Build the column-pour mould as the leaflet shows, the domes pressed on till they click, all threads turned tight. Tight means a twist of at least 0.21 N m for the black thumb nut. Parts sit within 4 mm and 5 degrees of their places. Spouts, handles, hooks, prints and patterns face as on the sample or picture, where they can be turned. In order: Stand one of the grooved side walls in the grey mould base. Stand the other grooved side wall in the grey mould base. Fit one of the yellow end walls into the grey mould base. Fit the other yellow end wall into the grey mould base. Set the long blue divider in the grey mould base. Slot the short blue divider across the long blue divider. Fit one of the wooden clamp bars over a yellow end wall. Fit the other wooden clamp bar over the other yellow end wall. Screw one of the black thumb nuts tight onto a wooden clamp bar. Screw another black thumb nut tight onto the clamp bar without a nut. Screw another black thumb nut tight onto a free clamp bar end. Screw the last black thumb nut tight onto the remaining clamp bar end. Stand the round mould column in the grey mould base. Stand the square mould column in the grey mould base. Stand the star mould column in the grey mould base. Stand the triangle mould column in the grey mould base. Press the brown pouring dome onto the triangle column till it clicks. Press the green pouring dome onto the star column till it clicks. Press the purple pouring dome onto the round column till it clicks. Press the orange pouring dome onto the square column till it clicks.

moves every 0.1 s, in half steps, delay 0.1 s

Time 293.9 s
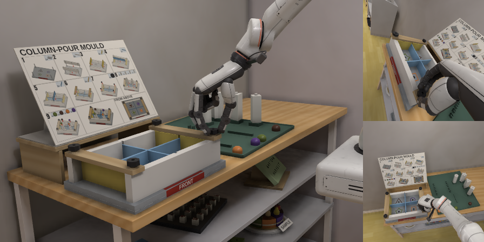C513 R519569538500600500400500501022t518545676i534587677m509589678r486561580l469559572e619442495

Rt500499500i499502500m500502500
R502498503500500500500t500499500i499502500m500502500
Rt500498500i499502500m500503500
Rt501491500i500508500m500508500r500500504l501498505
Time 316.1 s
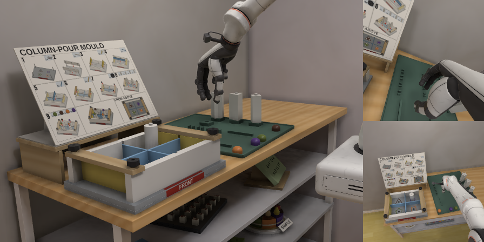C513 R525558606498600499454501589047t522532677i534601678m509600678r486557594l469555584e607446511

R577500585503518498500
R575500582503518498500
R575500584503518498500
R573500583502518499500
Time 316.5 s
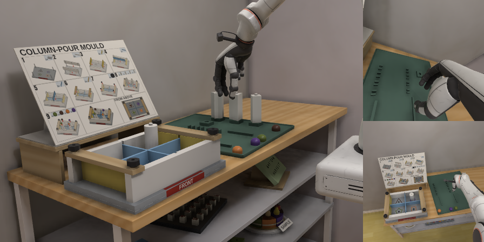C513 R542558625499600499466500594047t522532677i534601678m509600678r486557594l469555584e608448517

R573500583502518499500
R576500583503518498500
R575502582503518498500
R569502576502516499500
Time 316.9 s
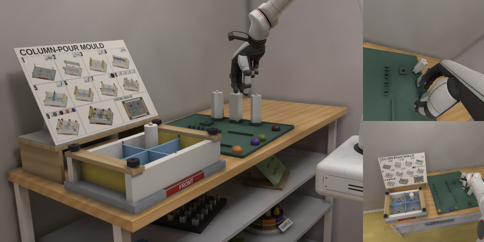C513 R558559643499600499479501598047t522532677i534601678m509600678r486557594l469555584e609451526

R560504568502514499500
R550506557503512498500
R540506543503508498500
R528504529503506498500
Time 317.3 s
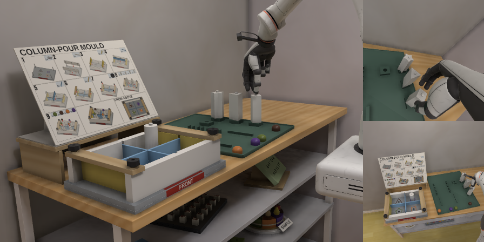C513 R569561655500600499488501599047t522532677i534601678m509600678r486557594l469555584e609454534

R516504516502504499500
R507504507
hold
hold
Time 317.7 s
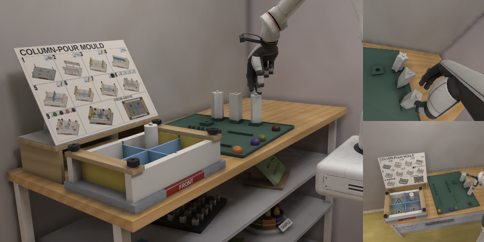C513 R571562658500600499490501599047t522532677i534601678m509600678r486557594l469555584e609455536

hold
hold
hold
R498498497
hold
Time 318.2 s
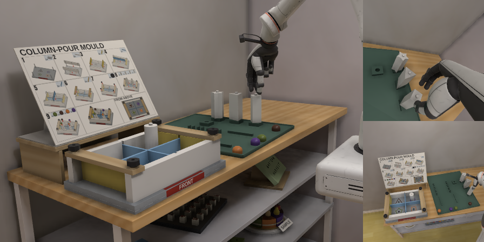C513 R571562658500600499489501599047t522532677i534601678m509600678r486557594l469555584e609455536

R499498496
hold
hold
R500504497500502500500i500501500
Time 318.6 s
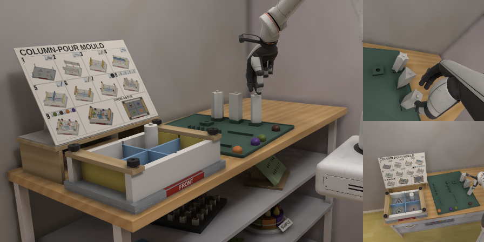C513 R571562658500600500489500599047t522532677i534601678m509600678r486557594l469555584e609455536

R501512494500504500500t500505499i500498500m500498500r500500499
R501522492500506500500t500501500i500499500m500499500r500499500
R501528492502508499500t500506499i500498499m500498499r500500499
R500528493t499498500i500500501m500501500r500500501
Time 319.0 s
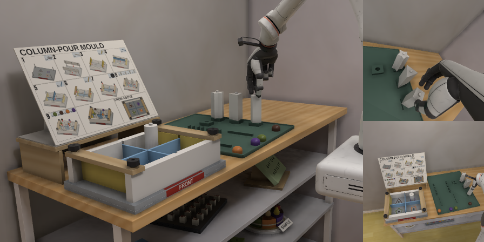C513 R571566657500600500494500600043t522535676i534599678m509599677r486557593l469555584e608456536

R501526494500502500500
R502520496i500500501m500501501
R502512499
hold
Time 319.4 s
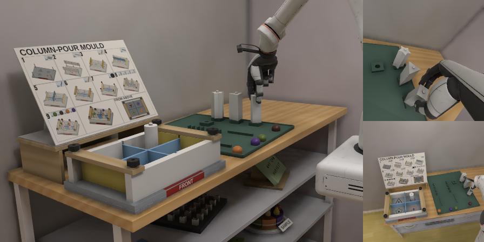C513 R571571656500600499495501600045t521533676i534599679m509600678r486557594l469555584e608457538

hold
R500498497
hold
Rt500502501i500496500m500497500
Rt500504501i500493500m500495500
Rm500495500
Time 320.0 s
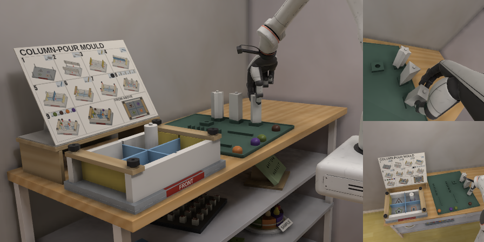C513 R570571657500600500495500600043t521534677i534597678m509598678r486557594l469555584e608457538

Rt500506500i500493500m500495500
Rt500506500i500493500m500495500
Rt500501500i500498500m500495500
Rt501505499i499496499m500498499r500500499
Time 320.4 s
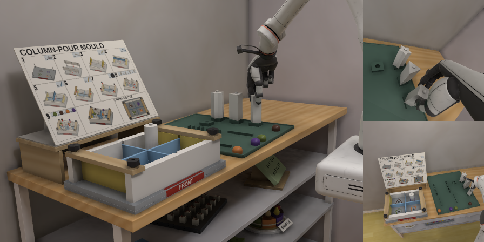C513 R570571657500600500495500600033t521538678i534591679m509593678r486557594l469555584e608457538

Rt502515496i499492497m500495497r500501497l501501498
Rt502524493i498488496m500492496r500500496l501501496
Rt502525493i498487496m499490496r500500496
Rr500500496l501501496
